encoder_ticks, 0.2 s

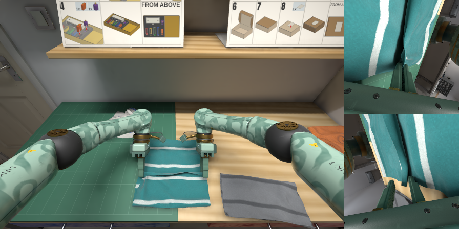R joints 78 10 -109 47 160 -121 -14, 418 -126 808, -72 1 -69, 69 0 -72, 30. L joints 73 10 -97 45 154 -129 -7, 417 122 806, -72 0 -69, -69 0 72, 2. Torso joints 328. Base. Head 0 43. Camera 152 0 1369, 73 0 -68, 0 -100 0
2930,2161,813,2579,3869,668,1892,30,2875,2158,949,2565,3798,579,1967,2,328,0,0,2048,2049,2537

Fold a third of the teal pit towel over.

2927,2157,813,2569,3870,665,1888,30,2874,2153,949,2555,3801,574,1965,30,327,0,0,2048,2049,2538
